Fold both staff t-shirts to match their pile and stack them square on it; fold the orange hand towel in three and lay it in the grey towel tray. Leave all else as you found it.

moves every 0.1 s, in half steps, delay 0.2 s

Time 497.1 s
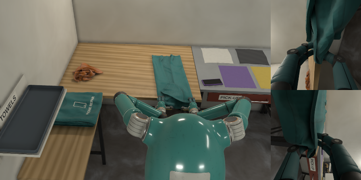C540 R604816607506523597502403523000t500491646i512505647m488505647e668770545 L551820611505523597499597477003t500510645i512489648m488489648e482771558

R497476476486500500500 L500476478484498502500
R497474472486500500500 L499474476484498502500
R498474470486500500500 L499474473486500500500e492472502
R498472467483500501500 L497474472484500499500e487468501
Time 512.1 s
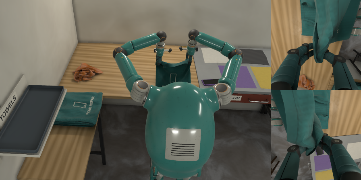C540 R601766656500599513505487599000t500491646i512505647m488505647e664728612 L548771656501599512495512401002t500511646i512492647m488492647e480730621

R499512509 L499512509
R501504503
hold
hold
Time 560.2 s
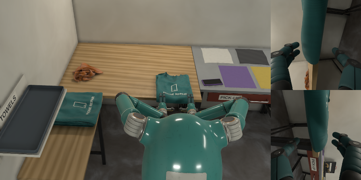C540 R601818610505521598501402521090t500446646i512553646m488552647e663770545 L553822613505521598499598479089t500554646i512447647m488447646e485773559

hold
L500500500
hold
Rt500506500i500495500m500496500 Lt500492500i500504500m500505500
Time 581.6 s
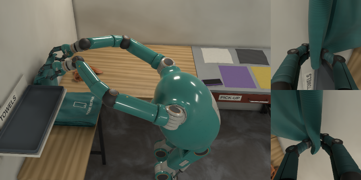C540 R376727607409541504460409502003t500487646i512507648m488508648e488723647 L373729559409540505540591498003t500510646i512490648m488490648e474722500

R524528499501500496500 L523526498501500496500
R524528499501500496500 L524528499501500496500
R524522499501500496500 L524522499501500496500
R524520499501500496500 L523522498501500496500
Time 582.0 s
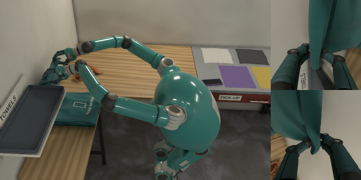C540 R381733607410543505457410502003t500487646i512507648m488508648e490724651 L378736558410543505543590498003t500510646i512490648m488490648e473724495

R526520498 L523518498501500496500
R526518498499500497500 L526516498
R524514499499500494500 L524514499499500497500
R523512498 L523512498
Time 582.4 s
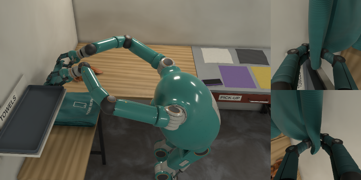C540 R386738607411545505455411502003t500487646i512507648m488508648e492725654 L384740558411546505545589498003t500510646i512490648m488490648e473725491

L513506499
R504502501
L500502500
L500502500501500498500
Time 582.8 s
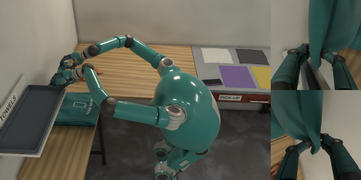C540 R389739606412547505453412503003t500487646i512507648m488508648e493725656 L387742558411546505546589498003t500510646i512490648m488490648e473725489

hold
L500498500
hold
hold
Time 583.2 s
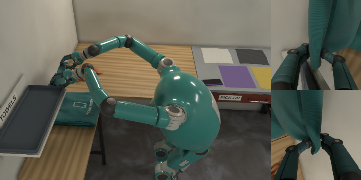C540 R389739606412547505453412502003t500487646i512507648m488508648e493725656 L387742558412547505547588498003t500510646i512490648m488490648e473725489

L502500501
hold
hold
hold
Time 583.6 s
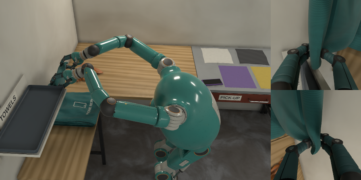C540 R389739606412547505453412502003t500487646i512507648m488508648e493725656 L387742558412547505547588498003t500510646i512490648m488490648e473725490

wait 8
R507506500 L507504500
R513512499501500498500 L516512498498500499500e501494496
R517516499499500497500 L518516498499500497500
R520518499499500497500 L518516498
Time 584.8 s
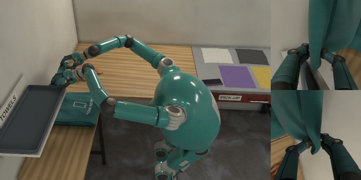C540 R391741606412547505453412502003t500487646i512507648m488508648e493726657 L389744558412547505547588497003t500510646i512490648m488490648e473725489

R520520499499500497500 L518518498499498497500
R521520497 L518520498499498497500
R523520498499500497500 L520520499499500497500
R523520498501500496500 L523522498499500497500
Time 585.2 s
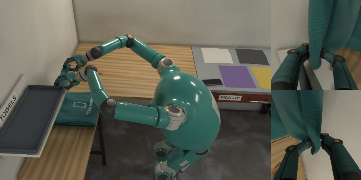C540 R395745606413549505451413503003t500487646i512507648m488508648e495727659 L393748557413549504549587497003t500510646i512490648m488490648e473726487

R523522498 L526522498499500497500
R526524498501500496500e511498512 L526522498502500497500
R527526499 L526524498501500496500
R527524499499500497500 L526526498
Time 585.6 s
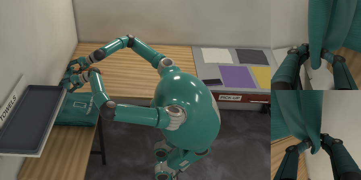C540 R400750606414551505449414503003t500487646i512507648m488508648e497728661 L398752557414550504550586497003t500510646i512490648m488490648e473727484

R527526499501500496500 L526528498499500497500
R528524497501500496500 L527526499501498496500
R528526497499500494500 L528526497501498496500
R530528498 L530526498501500496500e501500491
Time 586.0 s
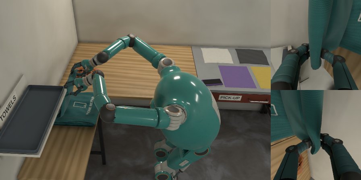C540 R407756605415553505447415503003t500487646i512507648m488508648e498728664 L404758557415553504553585497003t500510646i512490648m488490648e473729482

R530528498501498496500 L530528498501500496500
R531528497501498496500 L530528498499500494500
R530526498501500496500 L528528497499500494500
R530528498501502496500e506502506 L528528497501500496500
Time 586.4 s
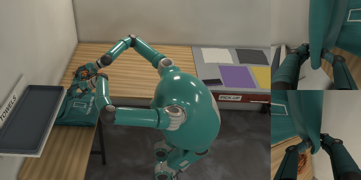C540 R413762605417555504445417503003t500487646i512507648m488507648e500730666 L411764556417556504556583497003t500510646i512490648m488490648e473730480

R528530497499500494500e509498508 L529528500501500496500
R528530497499500494500 L527530499
R527530499501500496500 L528532497501500496500
R527530499501500496500 L526530498501500496500
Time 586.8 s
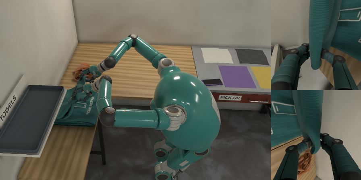C540 R419768604419558504442419503003t500487646i512507648m488507648e502731668 L417771556418558504558582497003t500510646i512490648m488490648e472733479

R527530499501500496500 L526530498499500494500
R526530498501500496500 L524530499e499506502
R524530499499500494500 L523530498501498496500
R524528499 L523528498501498496500
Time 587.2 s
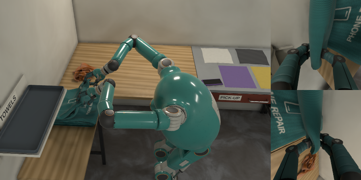C540 R425775604420560504440420503003t500487646i512507648m488507648e502733669 L422777555420560504560580496003t500510646i512490648m488490648e472735479

R523528498501500496500 L523528498501500496500
R523526498501500496500 L523526498
R521524497501498496500 L521526497499500497500
R521524497 L522524500501500496500
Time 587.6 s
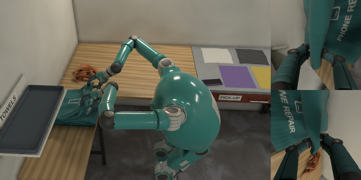C540 R430781604422563504437422503003t500487646i512507648m488507648e503734670 L427783555422562504562578497003t500510646i512490648m488490647e472738478

R520524499499500497500 L520524499501500496500
R520522499499500497500 L520522499
R518520498501500496500 L518522498499500497500
R518520498501500496500 L517520499499500497500e499502504
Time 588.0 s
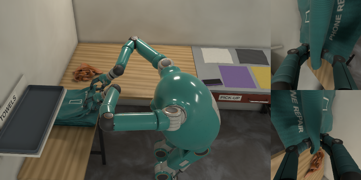C540 R433785603423564504436423503003t500487646i512507648m488507648e503736671 L431788555423564504564577497003t500510646i512490648m488490647e471741478

R516518498 L516518498499500497500
R514516500499500497500 L513514499499500497500
R510510499 L508510498
hold
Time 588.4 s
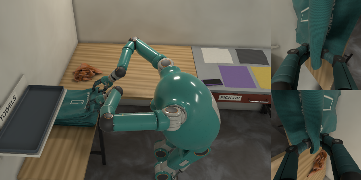C540 R437790603425566504434425503003t500487646i512507648m488507648e503738671 L435792554424565504565576496003t500510646i512490648m488490647e471742479

hold
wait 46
R503504499 L503504499
R506508499 L504508501501500498500
R506512499 L506512502
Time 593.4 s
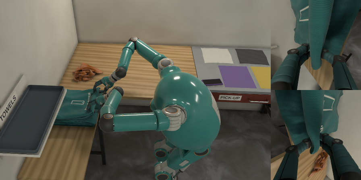C540 R437790603425566504434425503003t500487646i512507648m488507648e503738671 L435792554425565504565576496003t500510646i512490648m488490647e471742479

R506512499 L507514500
R507512500499500497500 L506514499501500498500
R507512500e500498500 L506512499
R507512500e500498500 L506512499499500497500
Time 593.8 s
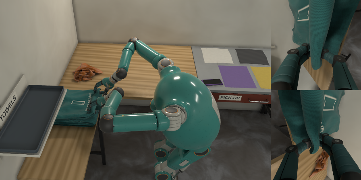C540 R439793603425566504434425504003t500487646i512507648m488507648e503739671 L436795554425566504566575497003t500510646i512490648m488490647e471744479

R506510499 L506510499
L502506501
hold
L500500500
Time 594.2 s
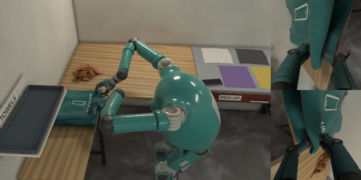C540 R440795603425567504434425504003t500487646i512507648m488507648e503740671 L437797554426567504567574496003t500510646i512490648m488490647e471745479

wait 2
R500498500t500527485i500479489m500478488 L500498500t500476486i500522489m500520490
Rt500515492i500491494m500490493 L500496500t500488493i500511494m500510495
R500496500t500498498i500508498m500507498 L500494500t500505498i500495497m500494498
R502496501t500489499i500515499m500515499 Lt500513500i500487499m500487499
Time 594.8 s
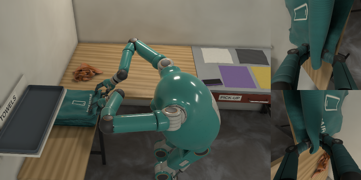C540 R439794603425567504434425504003t500487646i512507647m488508648e503739671 L437797554426567504567574496003t500511646i512490648m488491647e471745479

R502494501t500487500i500516500m500516500 L500496500t500514500i500486499m500486499
R500496500t500488500m500514500 L500496500t500513501i500489501m500488501
R498496499t500496500i500505500m500505500 L500496500t500504500i500496500m500495500
R498496499 L500496500
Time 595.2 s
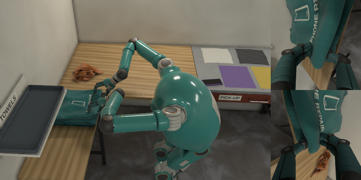C540 R440794603426567504433426504032t500474645i512524647m488524647e503739671 L437796554426567504567574496032t500526645i512477646m488477646e471745479

R500496500t500502500i500499500 L500496500t500498500m500501500
R500496500m500499500 L498496499502498501500
hold
L500500500500500500500
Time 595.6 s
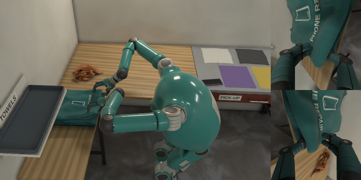C540 R440793603426567504433425504031t500476645i512523647m488523647e503739671 L437795554426567504567574497031t500525645i512477646m488477646e471744479

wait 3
B499500500
B491500499
B477501498
R506496502500500500500 B464502498
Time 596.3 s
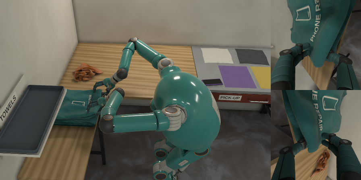C540 R440793603426567504433426504030t500476645i512523647m488523647e505739671 L438796554426567504567574497030t500524645i512477646m488477646e472744479

B458502498
B463502498
B478501498
hold
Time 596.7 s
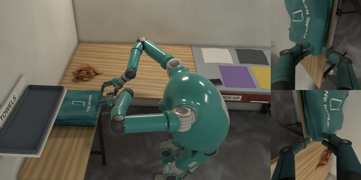C540 R459792602425567505434425504030t500476645i512523647m488523647e521738670 L456794554426567505566575497030t500524645i512477646m488477646e488744478

hold
hold
hold
hold
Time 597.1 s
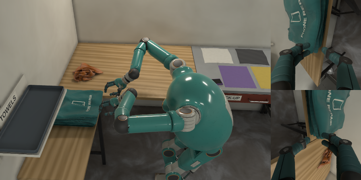C540 R458793602426567505433426504030t500476645i512523647m488523647e523738670 L455795554426567505567574496030t500524645i512477646m488477646e489744478

hold
hold
hold
hold
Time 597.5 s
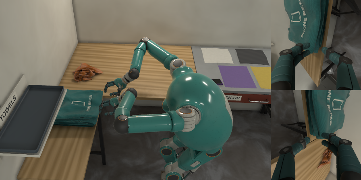C540 R459793602426567505433426504030t500476645i512523647m488523647e523738670 L456795554426567505567574496030t500524645i512477646m488477646e489744478

hold
hold
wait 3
R499492502501500496500 L502490494503496495500t500508500i500492500m500492500
R501484503500500493500 L504480491508490488500
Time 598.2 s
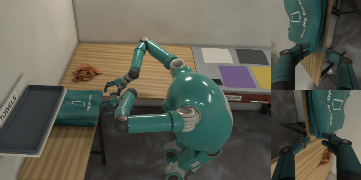C540 R459793602426567505433426504030t500476645i512523647m488523647e523738670 L456795554426567504567574497030t500524645i512477646m488477646e489744478

R499476504499500490500 L504474486510488485500
R501476506499500487500 L505474484510488485500
R501476506499500487500 L507472483511486483500
R503478507499498487500 L507472483512484482500
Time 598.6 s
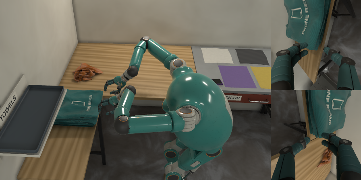C540 R459788603432573504427432504030t500476645i512523647m488523647e525735670 L457790551433574503574566508046t500532645i512469646m488469646e490742475

R502478508499498487500 L505476482512482482500
R502480508499500487500 L504478479512480482500
R503482509499500487500 L504480479512478482500
R505484511500500488500 L503482478511476483500
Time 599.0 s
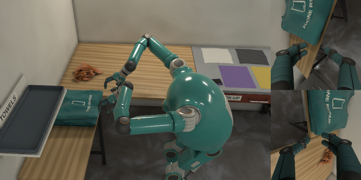C540 R460784605439579503421439504030t500476645i512523647m488523647e526732671 L459785546444583502580554525046t500532645i512469646m488469646e491740471

R507484512500500488500 L504484479510474485500e504488491
R507486512499500487500 L505484477510472485500
R508486513499500487500 L505482477511472483500
R510486514500500488500 L504484476511472483500
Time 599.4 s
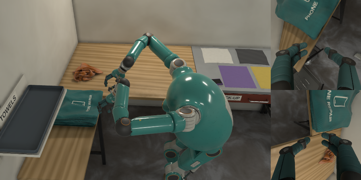C540 R461781607446584503416446504030t500476645i512523647m488523647e528729672 L460782542453588499580543542046t500532645i512469646m488469646e492738468

R510488514500500488500 L503486478510474485500
R509490515499502490500 L503488478508474484500
R511490517499502490500 L503490478508474484500
R511492517499500490500 L503490478510474485500
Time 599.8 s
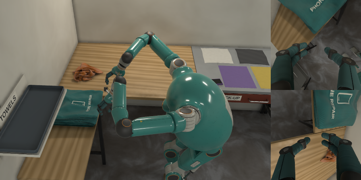C540 R464778611454589503412454505030t500476645i512523647m488523647e530728673 L461778537466594498573528563046t500532645i512469646m488469646e493738466

R512492515499500490500 L502492479509476487500
R512494515499500490500 L502494482509478487500
R512496515499500490500 L502496482508480488500
R510498514499500490500 L502498482508480488500
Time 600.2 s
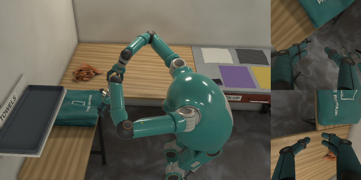C540 R467777614461592502408461505030t500476645i512523647m488523647e533727674 L462777533476597499563517576046t500532645i512469646m488469646e494738463

R508498513500500493500 L501500484507482490500
R509498511499500494500 L500498488506486492500
L500498493503492495500
R502500504501500498500
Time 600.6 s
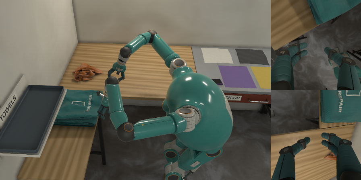C540 R469776616465594501406465505030t500476645i512523647m488523647e534727675 L462776530482598501554509584046t500532645i512469646m488469646e494739461

hold
hold
hold
hold
B501500498
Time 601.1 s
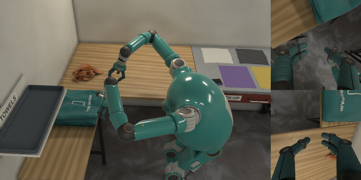C540 R469776617466594502406466505030t500476645i512523647m488523647e534727675 L462776529483598501554509584046t500532645i512469646m488469646e495739460

B501500491
B502500481
R500500500 B504501471
B506501462
B507501453
